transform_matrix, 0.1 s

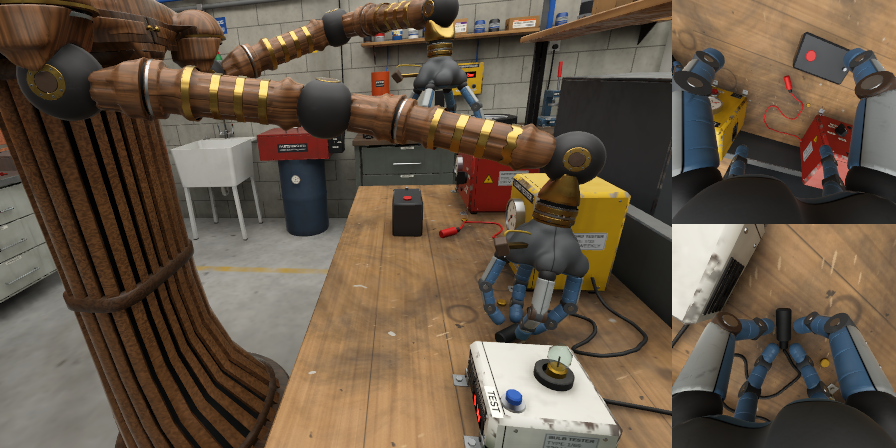R 862 -261 32, -19 -13 -97, 13 98 -16, 38, tips 0 -33 179, 33 0 179, 0 25 179, -25 0 179. L 754 158 297, 2 -7 -100, -89 44 -5, 195, tips 0 110 179, 110 0 179, 0 -110 179, -110 0 179. Camera 653 -813 442, -17 91 -38, 98 16 -6
right matrix: -0.974 0.130 -0.188 0.862 0.156 0.979 -0.131 -0.261 0.167 -0.157 -0.973 0.032; gripper: 0.038; thumb: 0.000 -0.033 0.179; index: 0.033 0.000 0.179; middle: 0.000 0.025 0.179; ring: -0.025 0.000 0.179
left matrix: -0.446 -0.895 0.021 0.754 -0.894 0.444 -0.067 0.158 0.051 -0.049 -0.998 0.297; gripper: 0.195; thumb: 0.000 0.110 0.179; index: 0.110 0.000 0.179; middle: 0.000 -0.110 0.179; ring: -0.110 0.000 0.179

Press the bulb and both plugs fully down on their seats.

right matrix: -0.974 0.130 -0.183 0.863 0.155 0.979 -0.130 -0.261 0.163 -0.155 -0.974 0.019; index: 0.032 0.000 0.179; middle: -0.001 0.025 0.179
left matrix: -0.446 -0.895 0.022 0.754 -0.894 0.444 -0.066 0.158 0.050 -0.049 -0.998 0.297
